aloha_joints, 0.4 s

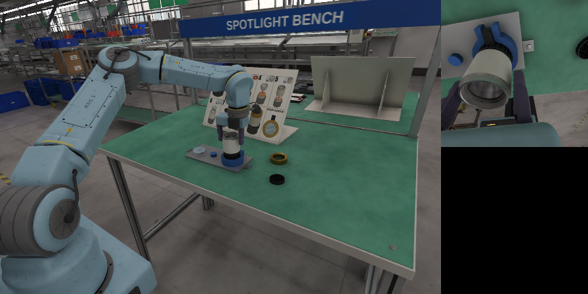R joints -30 62 -71 89 -95 -87 -27, 622 -67 97, 0 -1 -100, 6 -100 1, 69. Torso joints 521. Base. Camera 1 -463 457, 70 54 -46, 58 -81 -8
[-0.532, 1.078, -1.236, 1.557, -1.654, -1.522, -0.473, 0.96, 0.521, 0.000, 0.000, 0.000]

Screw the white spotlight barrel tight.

[-0.507, 1.089, -1.188, 1.444, -1.680, -1.537, -1.273, 0.96, 0.521, 0.000, 0.000, 0.000]
